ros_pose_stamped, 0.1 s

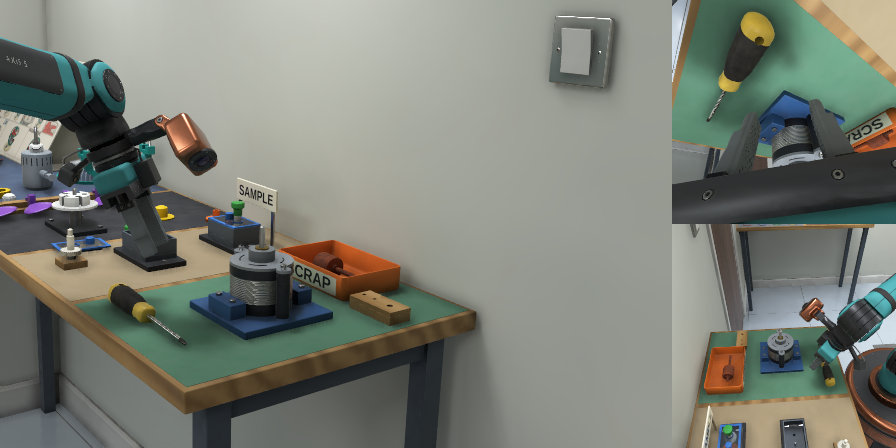R 595 38 96, 19 -36 -91, 88 47 0, 50. Camera -278 -803 442, 83 51 -25, 53 -85 4
pose: {position: {x: 0.5955, y: 0.0379, z: 0.0963}, orientation: {x: 0.502, y: 0.840, z: -0.105, w: 0.179}}
gripper: {position: 0.0499}

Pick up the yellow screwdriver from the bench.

pose: {position: {x: 0.5712, y: 0.0570, z: 0.0868}, orientation: {x: 0.695, y: 0.674, z: -0.180, w: 0.174}}
gripper: {position: 0.0505}
